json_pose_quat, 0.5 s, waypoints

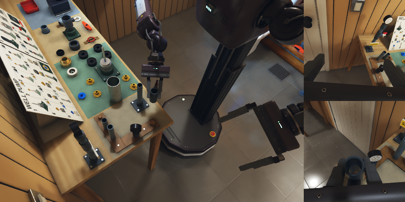R 440 61 209, 47 66 -59, 82 -58 0, 32. L 447 399 451, 77 -30 -56, -26 -95 15, 110. Base. Camera 733 433 939, -32 -41 -85, -84 55 5
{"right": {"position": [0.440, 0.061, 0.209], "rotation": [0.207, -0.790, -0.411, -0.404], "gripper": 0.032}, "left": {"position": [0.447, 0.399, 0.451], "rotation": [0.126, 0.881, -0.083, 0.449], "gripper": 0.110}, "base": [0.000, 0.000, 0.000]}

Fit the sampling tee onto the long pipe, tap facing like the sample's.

{"right": {"position": [0.436, 0.025, 0.247], "rotation": [0.292, -0.681, -0.577, -0.344], "gripper": 0.001}, "left": {"position": [0.446, 0.399, 0.452]}}
